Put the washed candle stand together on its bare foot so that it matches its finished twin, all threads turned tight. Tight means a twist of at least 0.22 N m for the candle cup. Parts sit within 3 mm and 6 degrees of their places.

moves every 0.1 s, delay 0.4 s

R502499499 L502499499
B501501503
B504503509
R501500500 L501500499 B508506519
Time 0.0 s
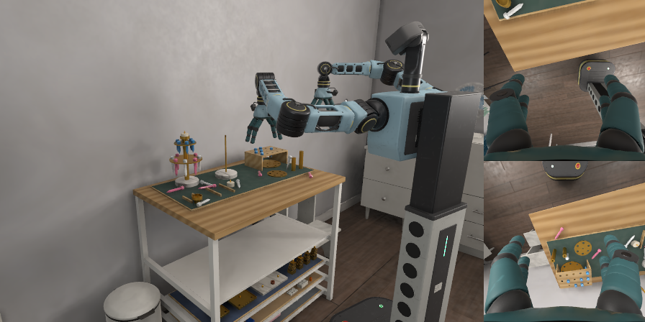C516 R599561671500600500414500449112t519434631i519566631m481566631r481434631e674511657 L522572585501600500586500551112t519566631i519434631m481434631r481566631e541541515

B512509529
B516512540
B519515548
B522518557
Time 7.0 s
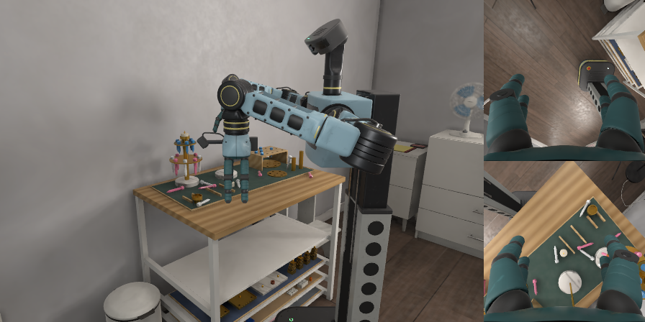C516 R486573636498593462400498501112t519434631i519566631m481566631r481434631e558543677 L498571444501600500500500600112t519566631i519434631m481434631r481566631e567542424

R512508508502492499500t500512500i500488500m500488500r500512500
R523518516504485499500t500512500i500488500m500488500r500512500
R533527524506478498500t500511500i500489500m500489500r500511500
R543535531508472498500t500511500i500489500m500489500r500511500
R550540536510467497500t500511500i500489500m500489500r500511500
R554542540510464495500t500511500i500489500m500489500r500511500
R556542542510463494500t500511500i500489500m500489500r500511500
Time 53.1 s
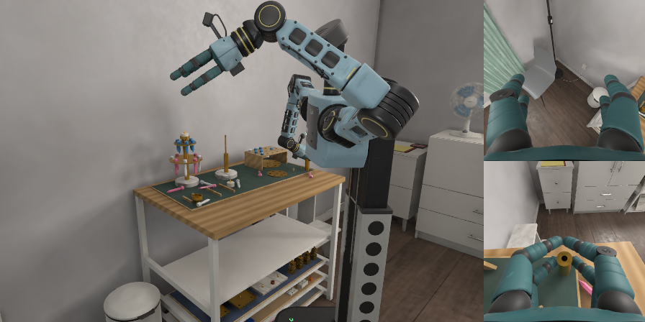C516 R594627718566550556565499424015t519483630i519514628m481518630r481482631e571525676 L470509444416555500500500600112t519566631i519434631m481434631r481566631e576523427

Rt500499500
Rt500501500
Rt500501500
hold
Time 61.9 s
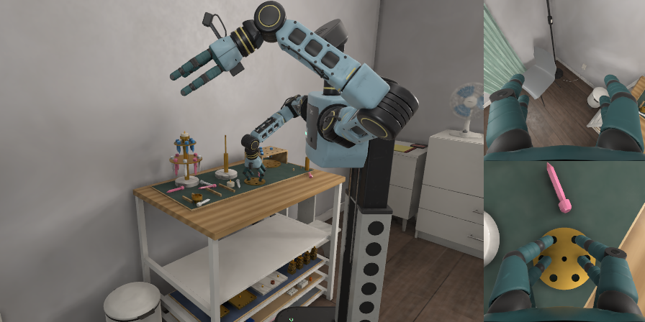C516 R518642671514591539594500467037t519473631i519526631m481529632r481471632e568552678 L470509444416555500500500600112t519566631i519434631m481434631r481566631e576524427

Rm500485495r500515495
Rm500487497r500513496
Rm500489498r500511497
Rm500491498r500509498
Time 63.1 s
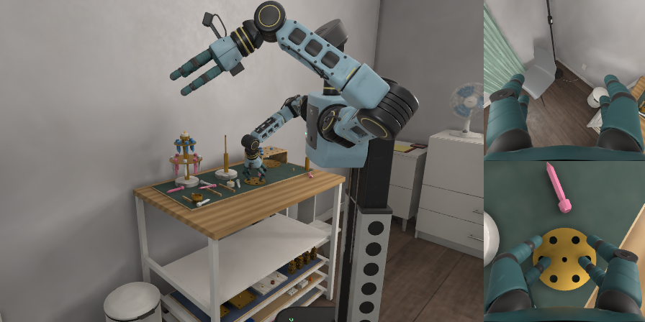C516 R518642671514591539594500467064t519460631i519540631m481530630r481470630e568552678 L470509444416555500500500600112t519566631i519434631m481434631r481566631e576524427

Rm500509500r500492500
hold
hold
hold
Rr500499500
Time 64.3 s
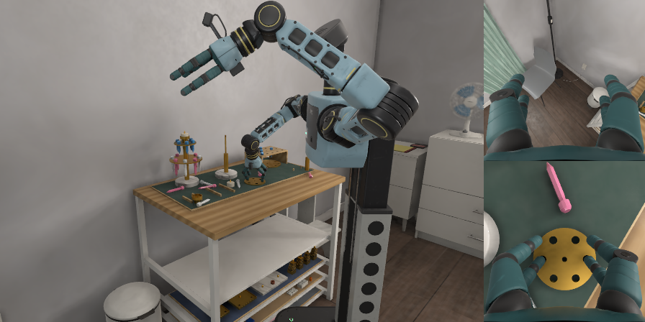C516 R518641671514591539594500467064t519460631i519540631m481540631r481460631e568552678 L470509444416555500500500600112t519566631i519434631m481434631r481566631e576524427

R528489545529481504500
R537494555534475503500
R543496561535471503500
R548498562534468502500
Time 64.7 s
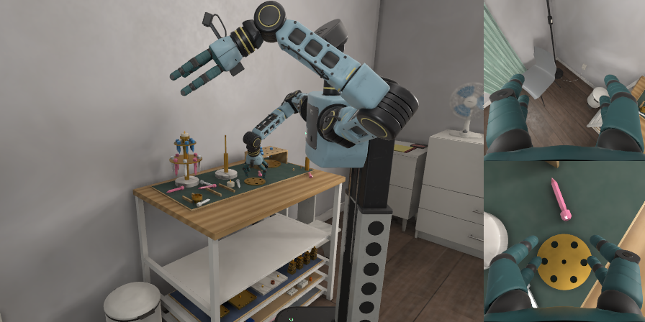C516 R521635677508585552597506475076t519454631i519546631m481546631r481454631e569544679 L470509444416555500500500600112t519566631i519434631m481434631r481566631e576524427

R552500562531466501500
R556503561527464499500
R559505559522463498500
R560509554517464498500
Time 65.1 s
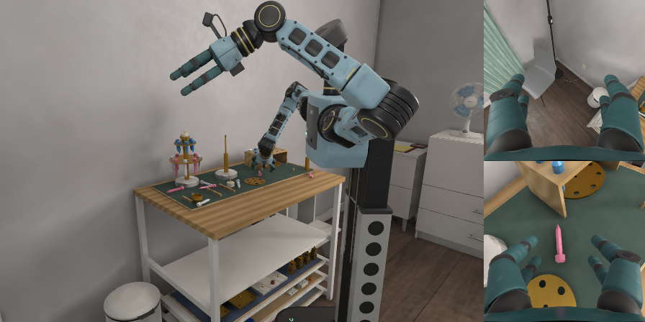C516 R533634696486560579599512509077t519453631i519547631m481547631r481454631e569534678 L470509444416555500500500600112t519566631i519434631m481434631r481566631e576524427

R558511547513467498500
R548513534508473498500
R535512523505481499500
R521508512502489499500
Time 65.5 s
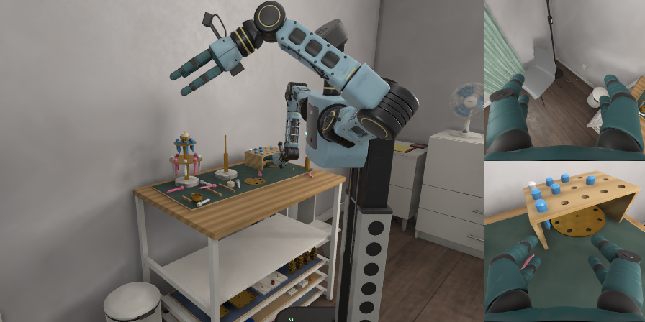C516 R549635715455541580588505547077t519453631i519547631m481547631r481454631e568536678 L470509444416555500500500600112t519566631i519434631m481434631r481566631e576523427

hold
hold
hold
hold
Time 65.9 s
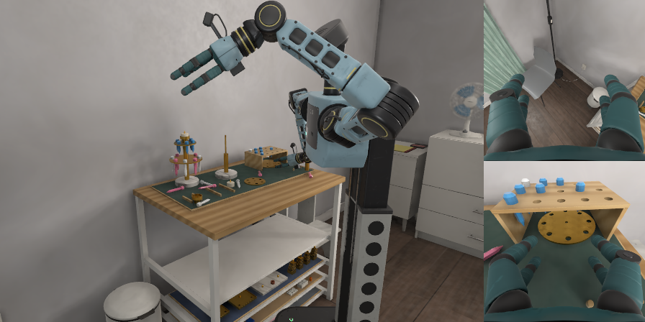C516 R560638722440537571576501565077t519453631i519547631m481547631r481454631e572544679 L471509444416555500500500600112t519566631i519434631m481434631r481566631e576523427

hold
hold
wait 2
R500500500
hold
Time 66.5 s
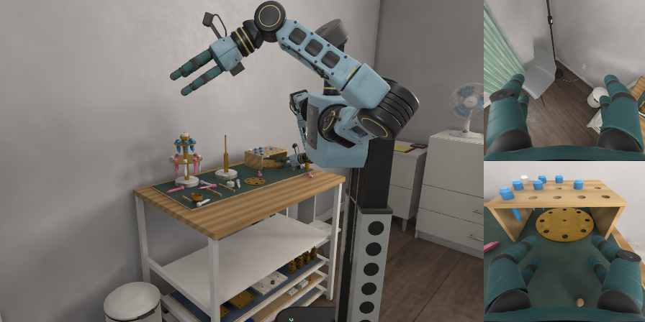C516 R560638722440538570576500565077t519453631i519547631m481547631r481454631e573545679 L471509444416555500500500600112t519566631i519434631m481434631r481566631e576523427

hold
R495500507
R489500514
R481501523
R476501529
R473502533500500500500
R472502534
R476504529
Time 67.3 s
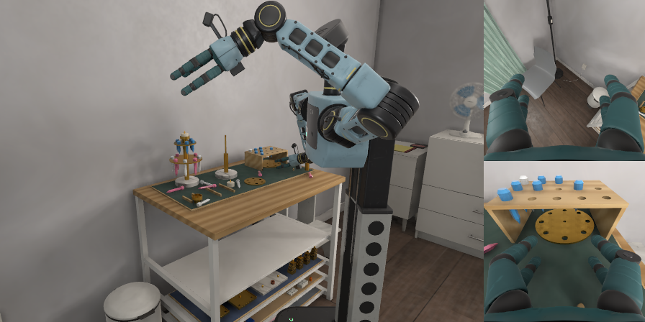C516 R558639725440537570576500565077t519453631i519547631m481547631r481454631e573545679 L471509444416555500500500600112t519566631i519434631m481434631r481566631e576523427

R481505523
R489505514
R494503507
R499501502500500500500
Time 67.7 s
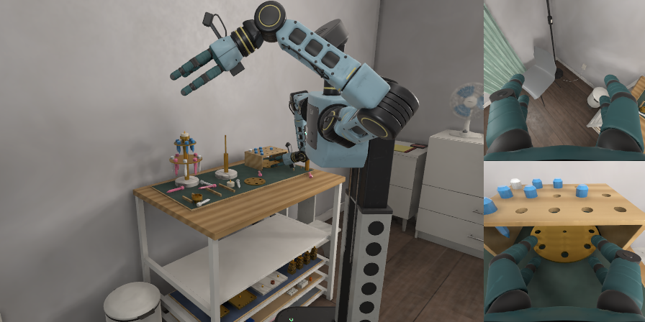C516 R550640735439537570576500565077t519453631i519547631m481547631r481454631e573546679 L470509444416555500500500600112t519566631i519434631m481434631r481566631e576523427

hold
hold
R500501500
hold
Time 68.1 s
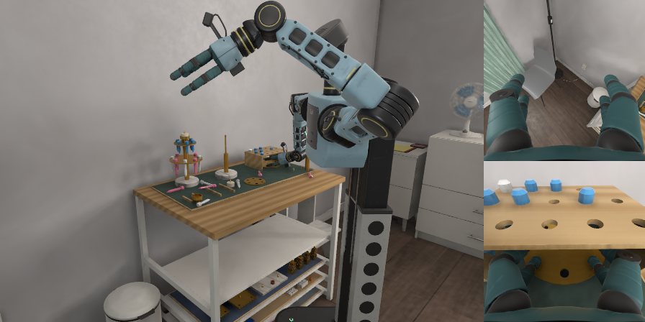C516 R546641739439537570576500565077t519453631i519547631m481546631r481454631e573547679 L471509444416555500500500600112t519566631i519434631m481434631r481566631e576523427

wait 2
R501502500
R504502496
R507502491r500499500
R511501485
R514502480
R515502478
R515502478m500501500r500498500
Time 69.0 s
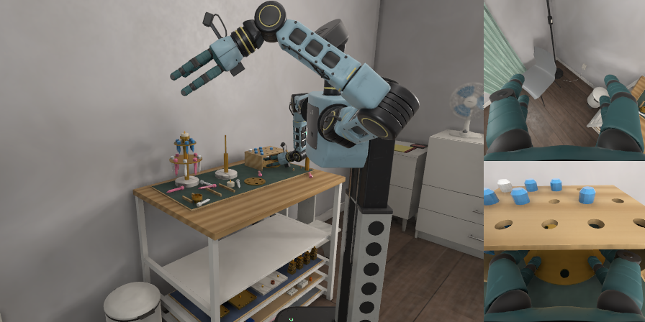C516 R546641739439537570576500565077t519453631i519547631m481546631r481454631e573548679 L471509444416555500500500600112t519566631i519434631m481434631r481566631e576523427

R515501478
R515501479
R515502479r500498499
R515502478
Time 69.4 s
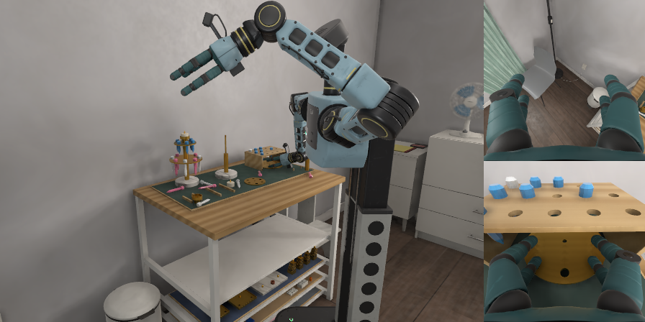C516 R550641733439537570576500565077t519453631i519547631m481546631r481454631e573547679 L471509444416555500500500600112t519566631i519434631m481434631r481566631e576523427

R515502478
R515501478
R514501479r500497500
R513502482m500502500
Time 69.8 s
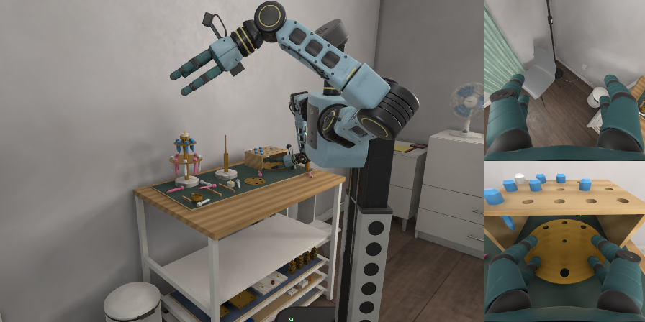C516 R554641727439537570576500565077t519453631i519547631m481546631r481454631e573546679 L470509444416555500500500600112t519566631i519434631m481434631r481566631e576523427

R509502487
hold
hold
hold
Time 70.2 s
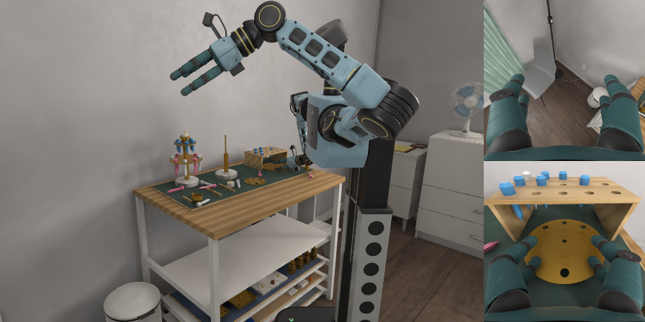C516 R558641721439537570576500565077t519453631i519547631m481546631r481454631e574547679 L471509444416555500500500600112t519566631i519434631m481434631r481566631e576523427

hold
R501496500r500497500
R502492499499500500500t500494500i500506500m500509500r500490500
R501488501497499499500t500485500i500515500m500520499r500479499
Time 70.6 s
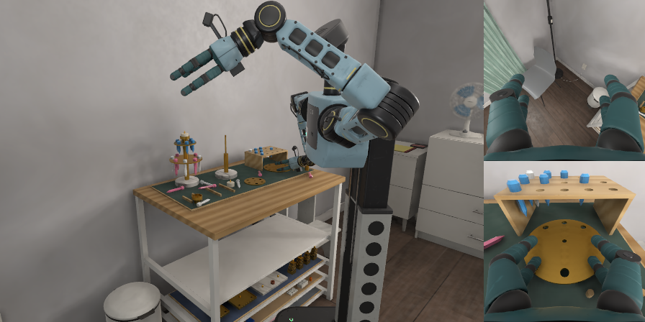C516 R559641718439537570576500565077t519453631i519547631m481546631r481454631e574547679 L471509444416555500500500600112t519566631i519434631m481434631r481566631e576523427

R500485503494498497500m500517499r500483499
R497487508488497492500m500509500r500492500
R495490511482497487500m500501500
R492493514476497481500r500502501
R491495514473498477500r500502500
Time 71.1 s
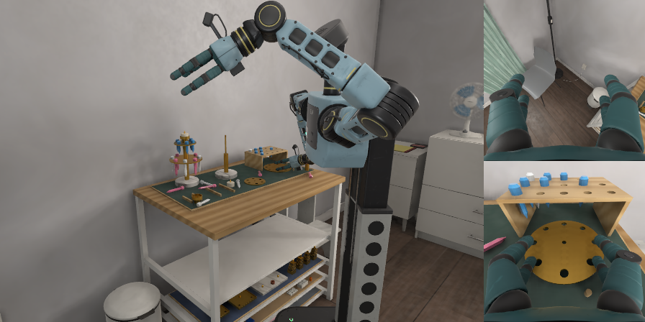C516 R560638719439539569575501566100t519441631i519558632m481561631r481438631e572543679 L471509444416555500500500600112t519566631i519434631m481434631r481566631e576523427

R490498512474500475500
R490501510477502476500
R491503507483503480500
R493503505488503485500
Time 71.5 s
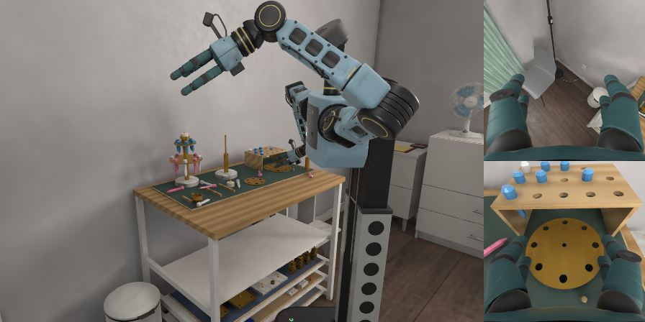C516 R557637722447566553573504568107t519438631i519562631m481562631r481438631e564531677 L471509444416555500500500600112t519566631i519434631m481434631r481566631e576523427

R496502504
R498500502497501495500
hold
hold
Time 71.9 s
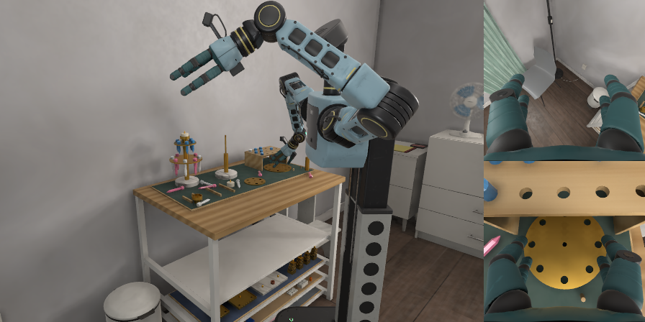C516 R554638724464584540575501566107t519438631i519562631m481562631r481439631e558523673 L470509444416555500500500600112t519566631i519434631m481434631r481566631e576523427

hold
hold
R496503505
R491507511
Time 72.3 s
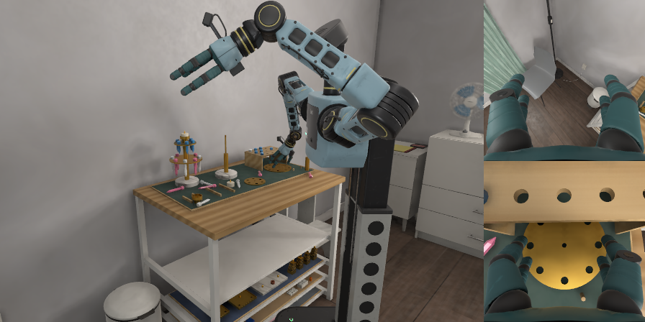C516 R554638725467586539576500565107t519438631i519562631m481562631r481439631e557522673 L470509444416555500500500600112t519566631i519434631m481434631r481566631e576523427

R488511514
R489512513501500501500
R493509509
R497505505
hold
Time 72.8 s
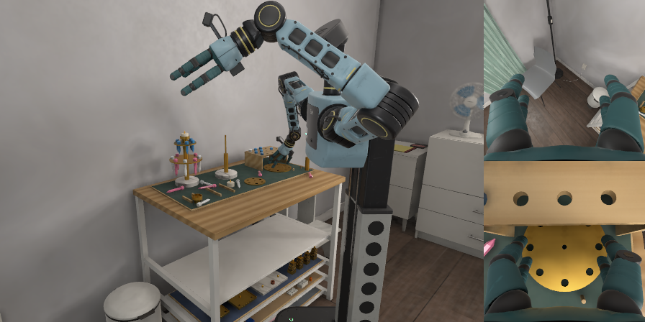C516 R552639727467586539576500565107t519438631i519562631m481562631r481439631e558524674 L470509444416555500500500600112t519566631i519434631m481434631r481566631e576523427

Rm500499500
hold
Rr500501501
Rt500506500i500495500r500508501
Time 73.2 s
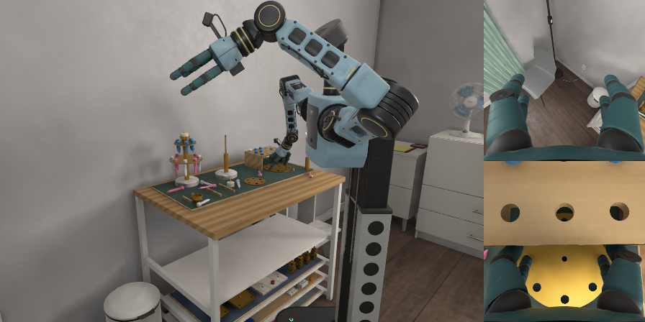C516 R550642729466586539576500565107t519438631i519562631m481563631r481438631e560527675 L470509444416555500500500600112t519566631i519434631m481434631r481566631e576523427

Rt500512500i500489500r500502501
Rt500512500i500489500
R501501500t500511500i500489500
Rt500511500i500489500
Rt500504500i500489500r500501500
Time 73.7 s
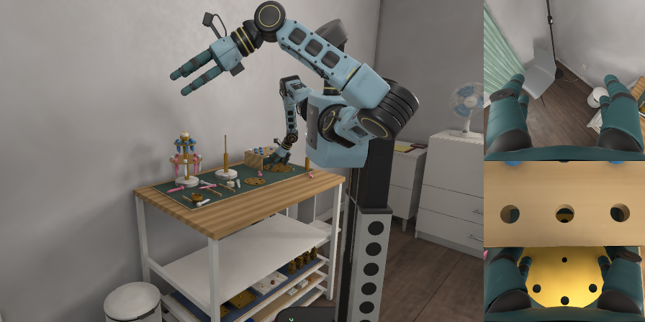C516 R550642729466585539576500565093t519447631i519555632m481563630r481439631e560527675 L470509444416555500500500600112t519566631i519434631m481434631r481566631e576523427

Rt500504500i500496500
Rt500503500i500496500
Ri500497500m500493502r500506502
Rt500505500i500492500m500488503r500511503
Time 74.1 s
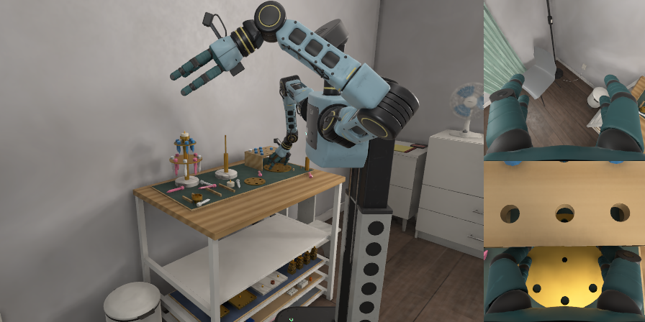C516 R550642729466585539576500565072t519457631i519545632m481563630r481438631e560527675 L470509444416555500500500600112t519566631i519434631m481434631r481566631e576523427

Rt500505500i500492500m500487503r500512503
Rt500505499i500492499m500487502r500513502
Rt500506499i500492499m500485502r500515502
Rt500505499i500492499m500485501r500515501
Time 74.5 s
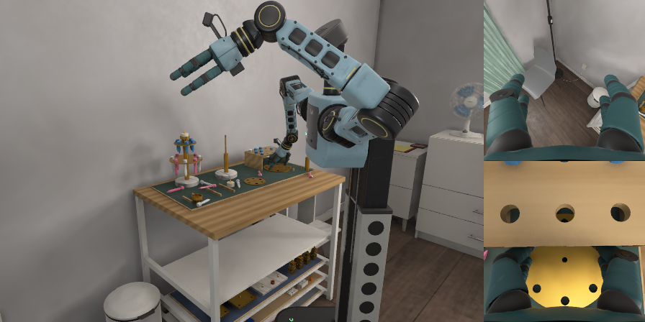C516 R550642729466585539576500565062t519461631i519538632m481561631r481439631e560527675 L470509444416555500500500600112t519566631i519434631m481434631r481566631e576523427

R501502501t500504500i500493499m500484501r500516501
Rt500507499i500491498m500483500r500516500
Rt500492501i500512501m500484499r500515499
Rm500482498r500518498
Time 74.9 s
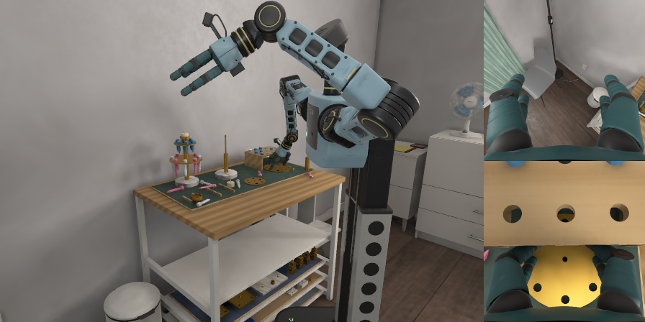C516 R550642729466585539576500565046t519467630i519530631m481554632r481447632e560526675 L471509444416555500500500600112t519566631i519434631m481434631r481566631e576523427

Ri500514501m500479498r500520498
R501500500m500476499r500523498
Rm500474499r500525499
Rm500471499r500528499
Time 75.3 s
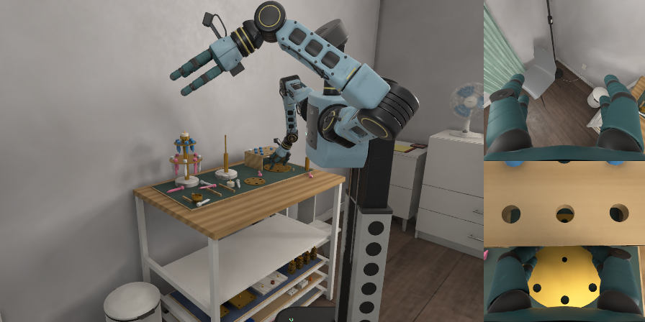C516 R550642729466585539576500565054t519464631i519534631m481554630r481447631e560527675 L470509444416555500500500600112t519566631i519434631m481434631r481566631e576523427

Rm500469498r500531498
Rm500466498r500533498
Rm500464497r500536497e505499501
Rm500462497r500538497e509497501
Rm500459496r500541496e513498502
R500498496m500457495r500543495
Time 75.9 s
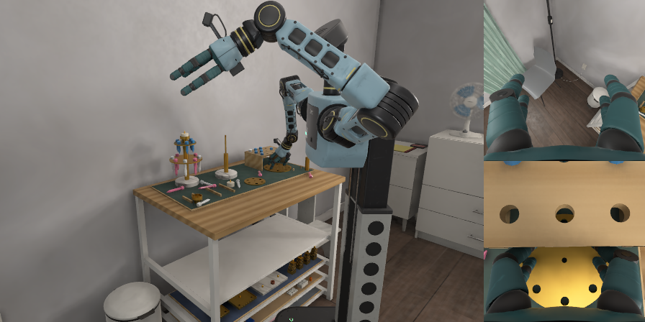C516 R550642730466585539576500565064t519460631i519540631m481553629r481446629e560527675 L470509444416555500500500600112t519566631i519434631m481434631r481566631e576523427

R500497491m500454494r500546494e508493499
R500496483m500452493r500548493e503491498
R500496476m500450492r500550492
R499495472m500448492r500551492
